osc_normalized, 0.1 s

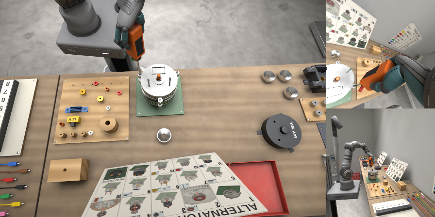R 311 293 295, -2 0 -100, 81 -59 -1, 36, tips 13 15 104, 17 63 105, 3 63 105. Base. Camera 642 403 674, -35 -2 -94, -10 100 1

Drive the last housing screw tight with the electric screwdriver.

[0.000, 0.006, -0.012, 0.000, 0.000, 0.000, 0.48, 0.000, 0.000, 0.000, 0.000, 0.000, 0.000, 0.000, 0.000, 0.000, 0.000, 0.000, 0.000]
